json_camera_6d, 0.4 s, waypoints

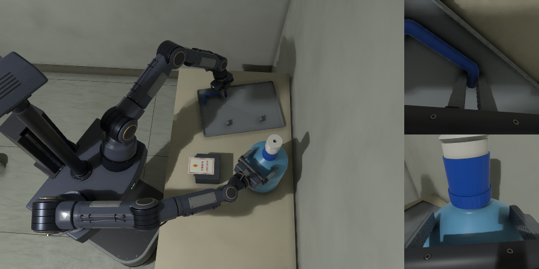R 250 102 1419, 71 -53 46, 69 65 -32, 110. L 116 -201 1805, 19 59 79, 74 -61 28, 14. Base. Camera 1565, -2 -43 -90
{"right": {"position": [0.250, 0.102, 1.419], "rotation": [0.126, -0.547, -0.827, 0.688, 0.649, -0.325], "gripper": 0.110}, "left": {"position": [0.116, -0.201, 1.805], "rotation": [-0.644, -0.528, 0.553, 0.740, -0.613, 0.276], "gripper": 0.014}, "base": [0.000, 0.000, 0.000]}

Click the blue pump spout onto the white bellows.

{"right": {"position": [0.250, 0.103, 1.420], "rotation": [0.129, -0.548, -0.827, 0.688, 0.650, -0.323], "gripper": 0.110}, "left": {"position": [0.121, -0.198, 1.802], "rotation": [-0.644, -0.531, 0.551, 0.740, -0.615, 0.272], "gripper": 0.000}, "base": [0.000, 0.000, 0.000]}
